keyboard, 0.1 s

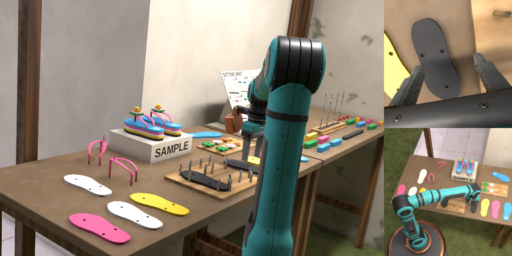R 258 463 1533, -1 100 0, -62 -1 -79, 75. Camera 526, 3 25 97, 99 -11 0

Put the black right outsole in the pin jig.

> d3 f2 w3
